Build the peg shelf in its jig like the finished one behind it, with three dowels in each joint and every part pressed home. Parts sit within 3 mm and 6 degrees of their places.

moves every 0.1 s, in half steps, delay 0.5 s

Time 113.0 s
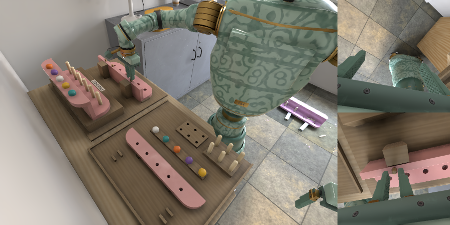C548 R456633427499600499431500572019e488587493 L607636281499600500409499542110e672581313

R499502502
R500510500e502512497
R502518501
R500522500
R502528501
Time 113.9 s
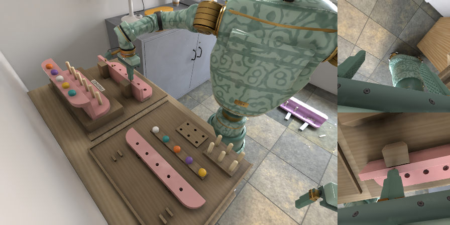C548 R456634428499600498431500572000e489589493 L607636281499600500409499542110e672581313

R499508502
R499492502500500497540e499496502
R500478500498500499540e499494502
R502468497500498500540e493488499
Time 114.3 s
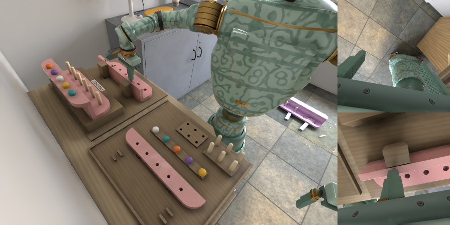C548 R456634427497600499431499572000e489589493 L608636281499600500409499542110e672581313

R506474492500492500540
R505488484500482500535
R511492463500474500500
R521492443501470498500
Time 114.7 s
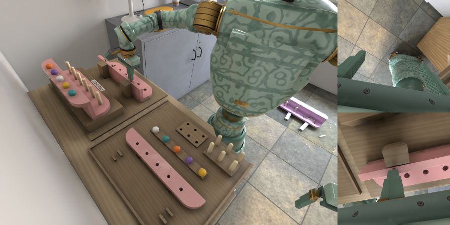C548 R455634428498600499431500572010e488588493 L607636281499600500409499542110e673582313

R530492422501468498500e445474450
R533494409500468500500e438458437
R532496406499468502500e435430427
R531498410500468500500e440424421
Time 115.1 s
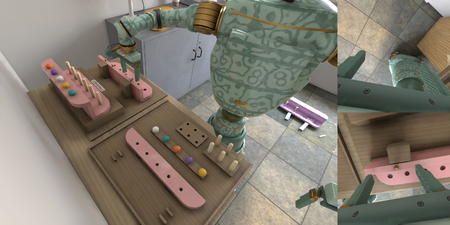C548 R456629426498600498426500567085e486586492 L607636281499600500409499542110e673581313

R533498412498466499500
R529498414498464499500
R530498415498462499500
R531498418498464499500
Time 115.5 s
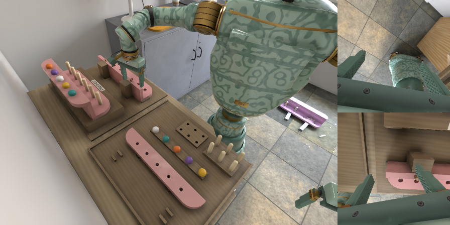C548 R462628410499600499412499548085e475579481 L607636281499600500409499542110e673581313

R531498418497464500500
R529498416497464500500
R529498416500464500500
R529498416500464500500
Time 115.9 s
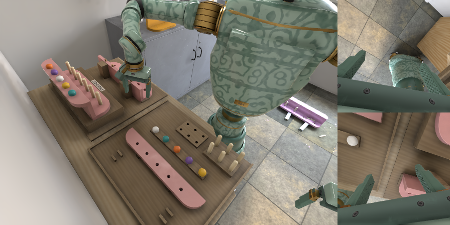C548 R469628390499600500403499523085e463565463 L607636281499600500409499542110e672581313

R531500410498464499500
R533502409498464499500
R531504410498464499500
R530508415498464499500
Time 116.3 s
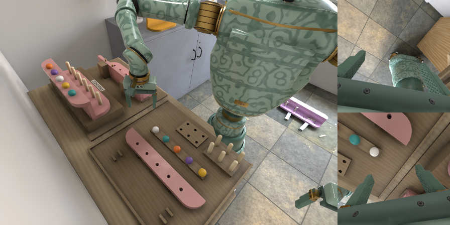C548 R476628372499600499400499496085e460556442 L607636281499600500409499542110e672581313

R526516424499464502500
R524522433499464502500
R520526442498464499500
R516534449498466499500
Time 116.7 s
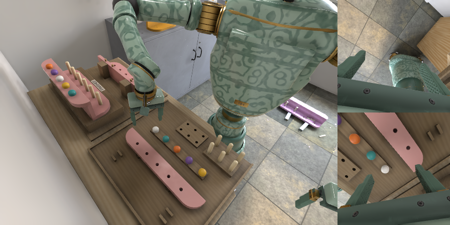C548 R482628353500600500405500469085e462553420 L607636281499600500409499542110e672581313

R513550457497478500500
R511560466
R506554479
R502540491
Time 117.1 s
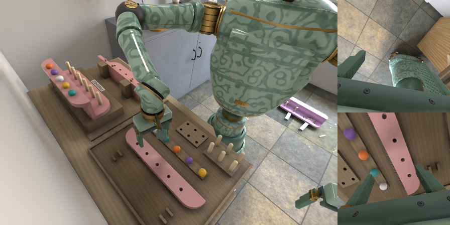C548 R489631336500600501417500444085e467556402 L607636281499600500409499542110e672581313

R498520499
hold
hold
R500516503502502501500
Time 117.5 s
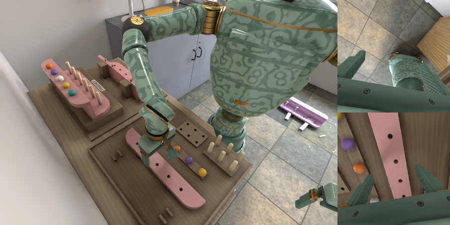C548 R492642327500600500428501431085e473564393 L607636281499600500409499542110e672581313

R501536506
R500540503
R499534502
R499520502
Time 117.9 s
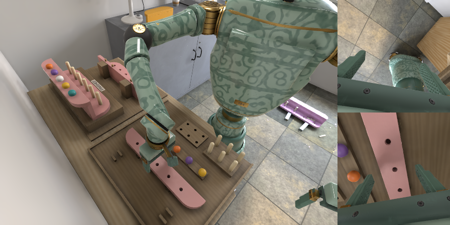C548 R492647325500600500428500431085e474567391 L607636281499600500409499542110e672581313

R502508501
hold
hold
R500498500500500500460
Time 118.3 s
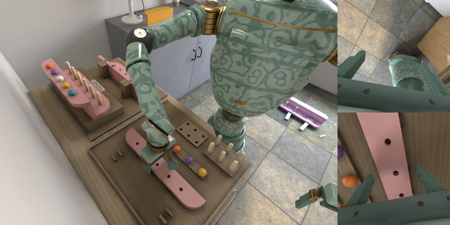C548 R493653326500600501427500432085e475571390 L607636281499600500409499542110e672581313

R500498500500500500460
R502498501500500500460
R500500503500500500490
R499500502500500500490
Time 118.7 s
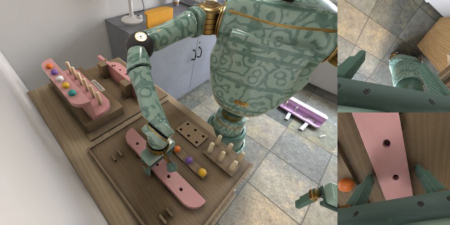C548 R493656326500600500427500432085e475572390 L607636281499600500409499542110e672581313

R499500502500500500490
hold
hold
hold
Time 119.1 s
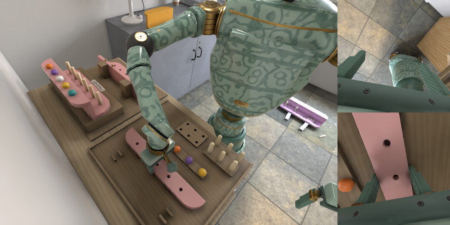C548 R493656326500600501427500432058e475572390 L607636281499600500409499542110e672581313

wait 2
R502480501
R500456503
R499428504e489452511
R495410509
R492398517
R488394526
R481398538
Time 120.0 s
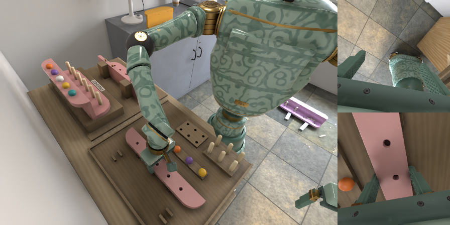C548 R493655326500600501427500431058e475572390 L607636281499600500409499542110e672581313

R474406550
R464420566
R457436578
R452456589
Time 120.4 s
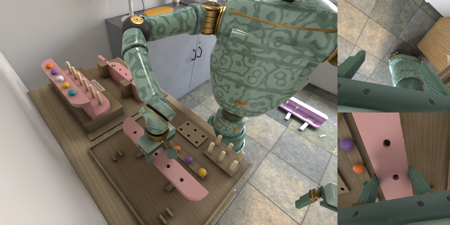C548 R491637328500600500427500432058e471561395 L607636281499600500409499542110e672581313

R449474595
R448488596
R446494600500500500500
R446498600
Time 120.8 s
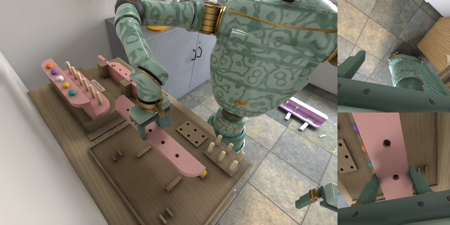C548 R485617338500600500427500432058e466551408 L607636281499600500409499542110e673581313

R446498600
R446500600
R445500597
R445500597
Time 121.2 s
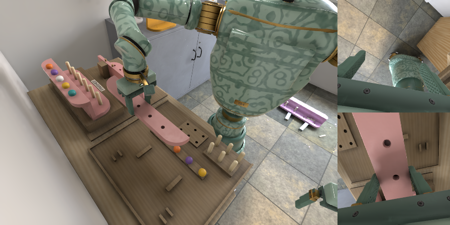C548 R474611358500600500427500431058e460551429 L607636281499600500409499542110e673581313

R447500598
R446498600
R446498600e535544565
R447500598e534542557
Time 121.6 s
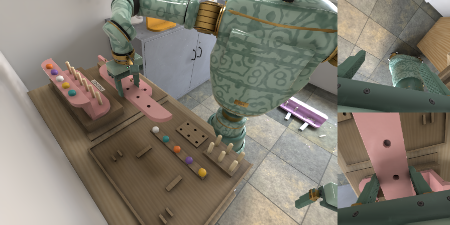C548 R462611379500600499427500431058e461559452 L607636281499600500409499542110e673581313

R445504597e535540550
R447508598503498500500
R448516596
R448532594
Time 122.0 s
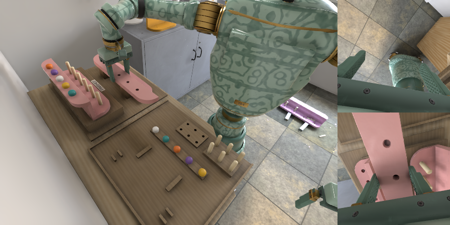C548 R450611400500600499427500431058e467567471 L607636281499600500409499542110e673581313

R452546585e528546519
R463560567
R477568543
R489558524
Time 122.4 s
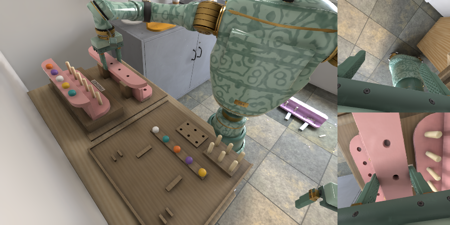C548 R438612421500600500428500431058e474576482 L607636281499600500409499542110e673581313

R497540510
R499520504
hold
hold
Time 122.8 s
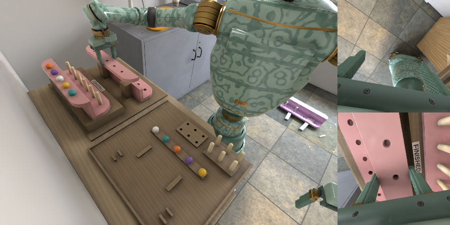C548 R428621439501600500428500431058e480584486 L607636281499600500409499542110e673581313

hold
R511498511e512514507
R520500520497502500500
R523504520
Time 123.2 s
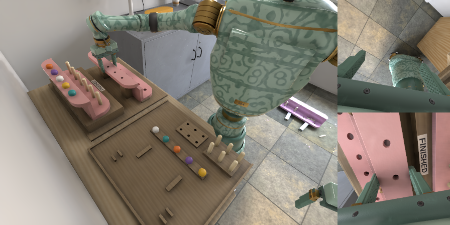C548 R427631442500600500428500431058e482589487 L607636281499600500409499542110e672581313

R518508516
R510514510
R503516502
R500518500
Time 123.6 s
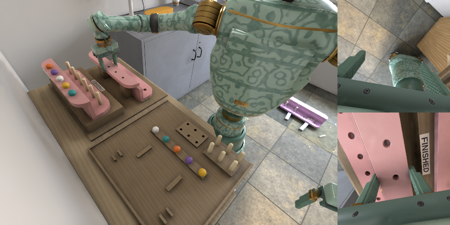C548 R428631443500600500428500431058e483590487 L607636281499600500409499542110e672581313

R500520500
R500522500e506518495
R501520498e508522493
R501522498e508520496
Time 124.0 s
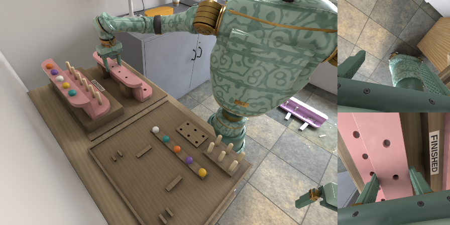C548 R431634446500600499427499431058e488593490 L607636281499600500409499542110e673581313

Re510514500
hold
hold
R502510501
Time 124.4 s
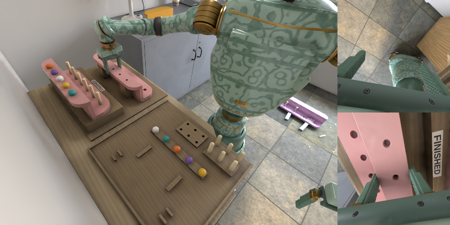C548 R431637446500600500427500431058e488595489 L608636281499600500409499542110e672581313

R500502500499500502512
hold
R500500500
hold
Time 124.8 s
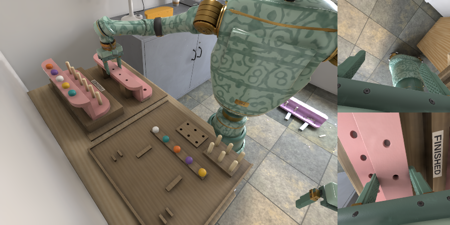C548 R431637446500600500427500431058e488595489 L608636281499600500409499542110e672581313

R502494501
R502480501
R500464500500500500476
R501462498500502500500e490480503
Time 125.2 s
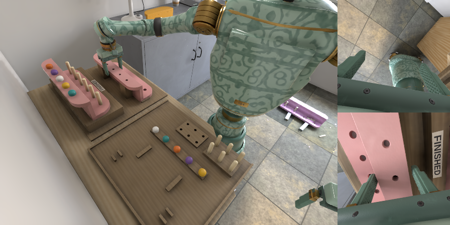C548 R431637446499600500427499431070e488595489 L607636281499600500409499542110e673581313

R502466497500504500500e493484502
R507476491500510500500e495484504
R516486479498518499500e495482504
R533492457498526499500e493480502
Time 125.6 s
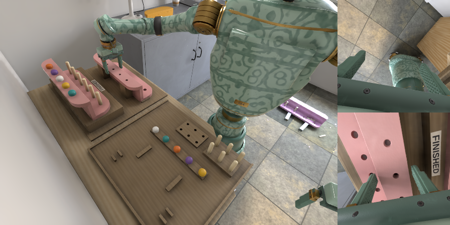C548 R431634446499600499427499431070e488594490 L607636281499600500409499542110e672581313

R550492435500530500500e488476499
R561492421501528498500e481474493
R566496415501526498500e472472484
R567498413498530499500e467466477
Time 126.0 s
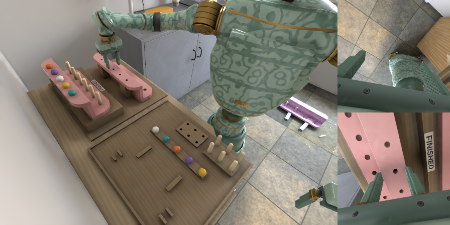C548 R432628444499600499423499436046e487590491 L607636281499600500409499542110e673581313

R567498413498536499500e462462471
R566500415498538499500e458464460
R566498412498538499500e452458445
R567498410498536499500e449454435
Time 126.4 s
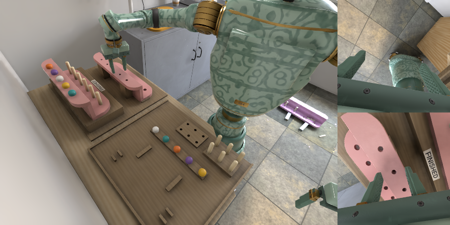C548 R443626430499600500412499453046e484585490 L607636281499600500409499542110e672581313

R568500411498536499500
R567498413498538499500
R567498413498538499500
R568498411498538499500e464448389
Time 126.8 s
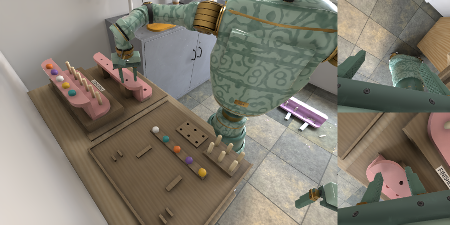C548 R458627411499600500402499478046e476577483 L607636281499600500409499542110e672581313

R567498410498538499500e478446384
R566498412497536500500e489448380
R566498412497536500500
R567502410498536499500
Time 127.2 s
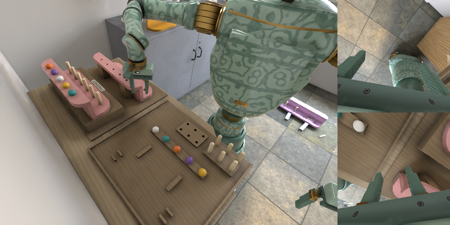C548 R473626392499600500400499507046e465567467 L607636281499600500409499542110e673582313

R566506412497536498500
R561516418497536498500
R555524426497538500500
R547536435497534500500
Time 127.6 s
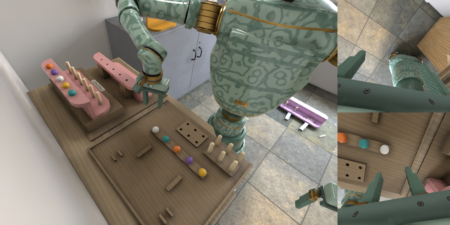C548 R488627373499600501406499534046e460555441 L607636281499600500409499542110e672581313

R541548443498530499500
R531560456498518499500
R522568469497506500500
R511558483
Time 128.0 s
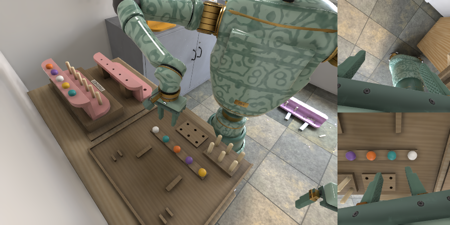C548 R501630355500600501419500559046e463550415 L607636281499600500409499542110e672581313

R503542492
R500520497
R498506499
hold
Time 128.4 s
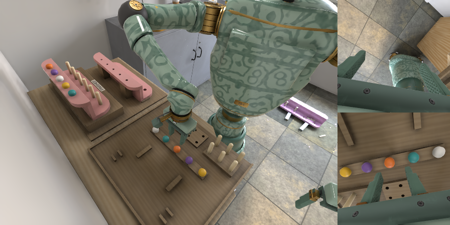C548 R510641345500600501431499572046e470553398 L607636281499600500409499542110e672581313

hold
R500512500
R500524500
R499528502
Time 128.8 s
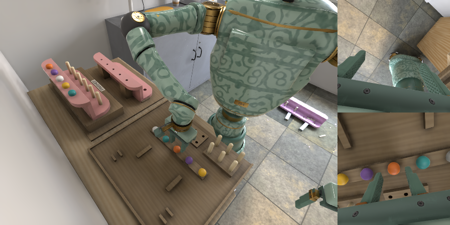C548 R511649343500600500431500572046e472559394 L607636281499600500409499542110e672581313

R499524502
R500516503
R500506500
hold
hold
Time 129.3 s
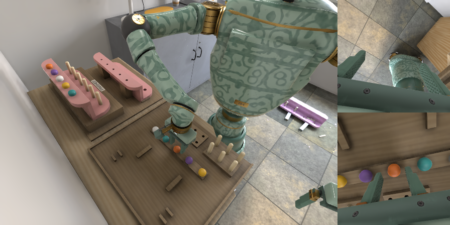C548 R511652343500600500431500572046e472561393 L607636281499600500409499542110e673581313

R502498501500500500460
R502498501500500500460
R500498500500500500463
R499500502
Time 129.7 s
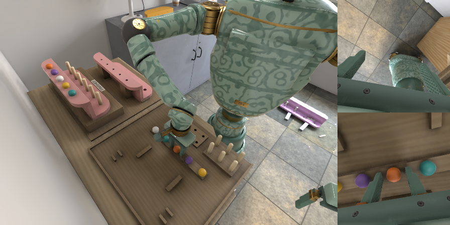C548 R511656343500600500431500572046e472563393 L607636281499600500409499542110e673581313

hold
hold
hold
R502480501
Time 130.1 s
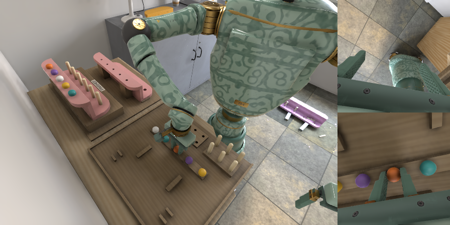C548 R511655343500600500431500572027e472563393 L607636281499600500409499542110e673581313

R500458503
R496434505
R491416511
R482408527
R470412542e478444561 Le502500501
R455426559
